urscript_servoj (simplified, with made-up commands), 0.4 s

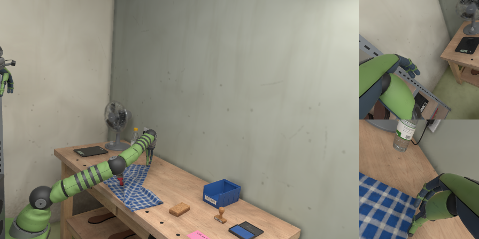R joints -96 -47 -93 53 -62 70 -13, 519 -819 51, -5 3 -100, 95 -29 -6, 39, tips 15 14 146, 23 69 144, 6 69 144. L joints -90 27 -61 35 -13 109 24, 361 19 508, 0 0 -100, -100 0 0, 118, tips 15 27 141, 23 -110 144, 6 -110 144. Torso joints 217. Camera -1447 -579 816, 95 -21 -21, -19 -98 10
right: servoj([-1.6737, -0.8145, -1.6184, 0.9309, -1.0908, 1.2273, -0.2276])
right: rq_move(170)
right: set_thumb([0.015, 0.014, 0.146])
right: set_index([0.023, 0.069, 0.144])
right: set_middle([0.006, 0.069, 0.144])
left: servoj([-1.5674, 0.4770, -1.0562, 0.6076, -0.2198, 1.8974, 0.4156])
left: rq_move(0)
left: set_thumb([0.015, 0.027, 0.141])
left: set_index([0.023, -0.110, 0.144])
left: set_middle([0.006, -0.110, 0.144])
set_torso([0.217])

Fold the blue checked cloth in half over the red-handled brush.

right: servoj([-1.7405, -0.8317, -1.6394, 0.8577, -1.1045, 1.2589, -0.2907])
right: rq_move(169)
right: set_thumb([0.015, 0.013, 0.146])
right: set_index([0.024, 0.069, 0.144])
left: servoj([-1.5653, 0.4781, -1.0556, 0.6053, -0.2186, 1.8995, 0.4146])
